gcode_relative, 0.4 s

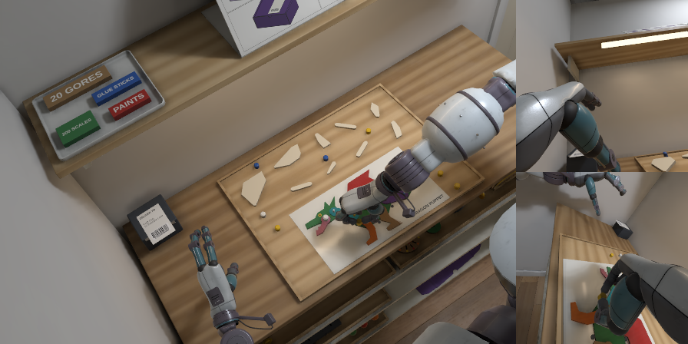R 503 -88 52, 1 1 -100, 71 70 1, 3, tips 24 41 133, 27 73 136, 9 54 86. L 660 268 171, 74 -54 -40, -52 -9 -85, 119, tips 22 14 152, 30 -130 154, 6 -130 154. Base. Camera 26 432 1402, 50 -27 -83, -65 -74 -16

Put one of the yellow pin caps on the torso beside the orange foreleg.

T1 G91 G1 X0.8 Y-24.0 Z-15.2 A-0.3 B-0.2 C0.1 S0.1
